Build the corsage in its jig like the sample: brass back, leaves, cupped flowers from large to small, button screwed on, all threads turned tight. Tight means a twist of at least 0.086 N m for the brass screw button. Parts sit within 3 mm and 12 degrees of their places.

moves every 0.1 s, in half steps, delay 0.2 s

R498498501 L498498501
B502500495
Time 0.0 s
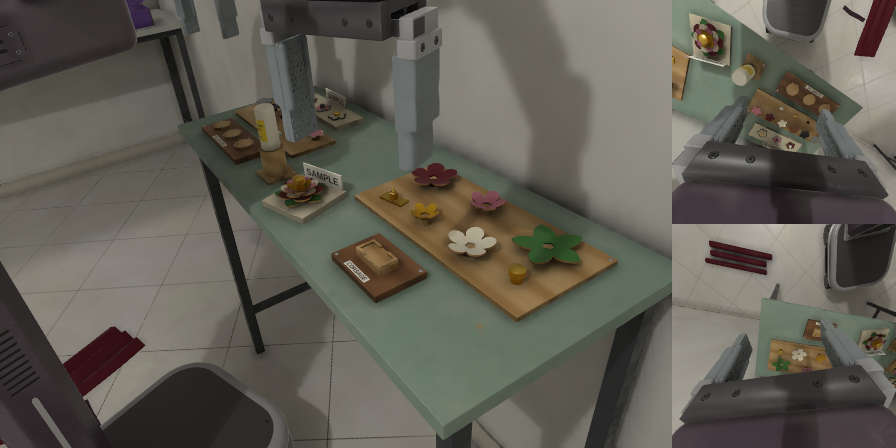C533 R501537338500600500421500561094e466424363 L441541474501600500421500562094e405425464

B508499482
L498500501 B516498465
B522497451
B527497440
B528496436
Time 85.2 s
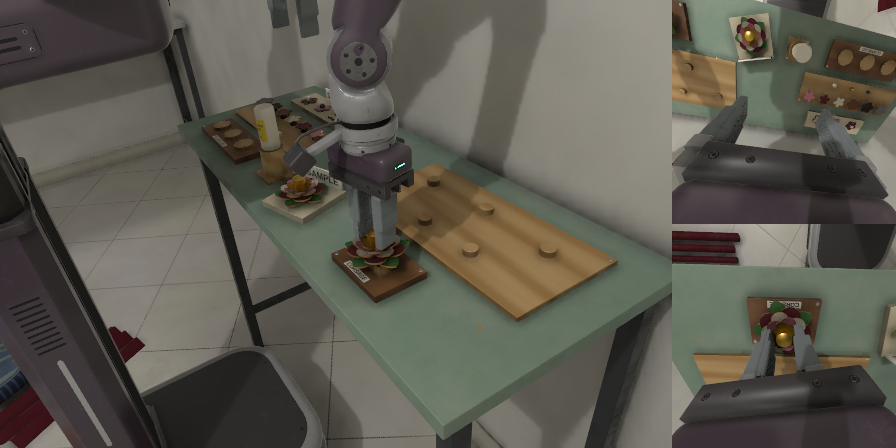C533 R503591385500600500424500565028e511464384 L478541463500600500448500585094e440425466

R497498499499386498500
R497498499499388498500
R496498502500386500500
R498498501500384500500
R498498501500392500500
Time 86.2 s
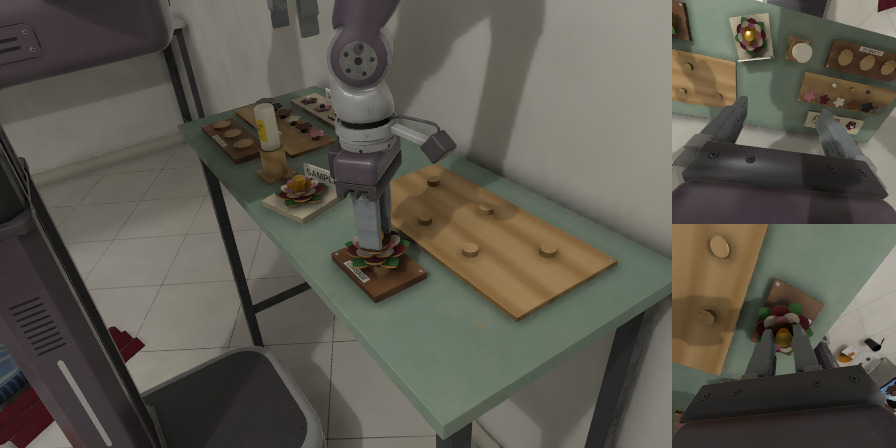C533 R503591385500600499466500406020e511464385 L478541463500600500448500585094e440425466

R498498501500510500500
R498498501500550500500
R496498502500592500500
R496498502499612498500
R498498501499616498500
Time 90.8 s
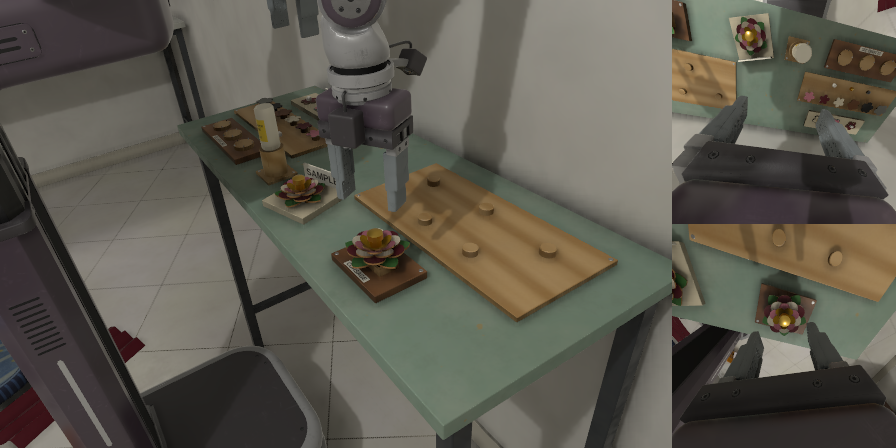C533 R503575385500600500585500447060e503448385 L477541463500600500448500585094e440425466

R498498501
hold
hold
hold
hold
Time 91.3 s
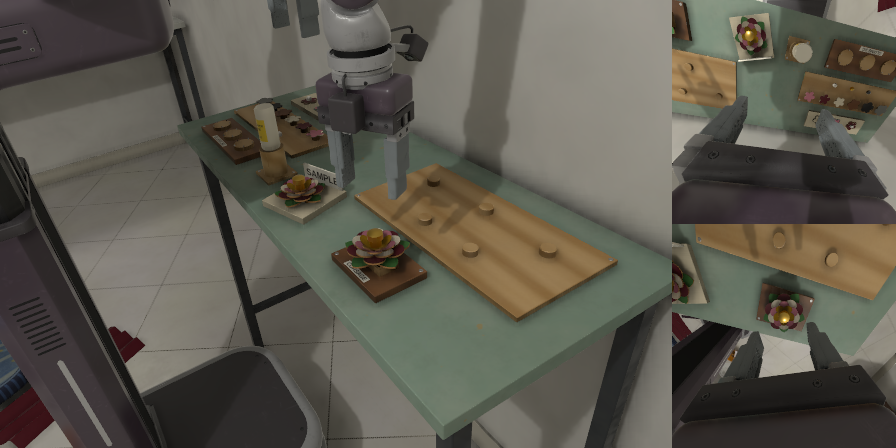C533 R503572385500600500585500447060e502445385 L478541463500600500448500585094e440425466

hold
hold
hold
hold
hold
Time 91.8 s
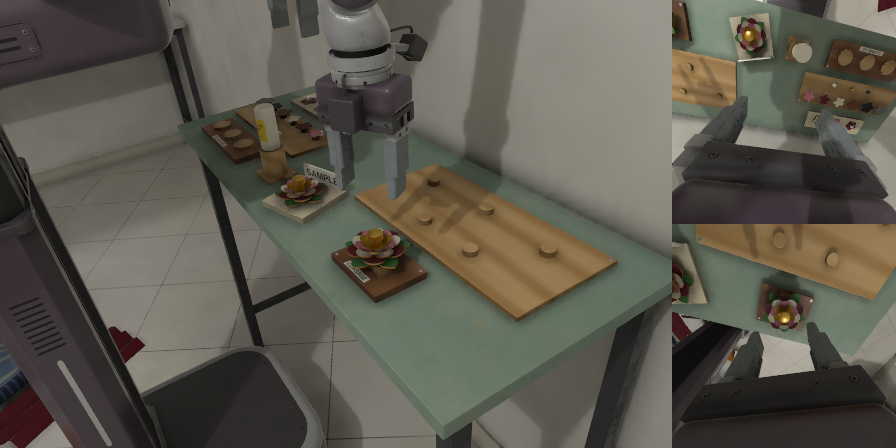C533 R503572385500600500585500447060e502445385 L478541463500600500448500585094e440425466

done
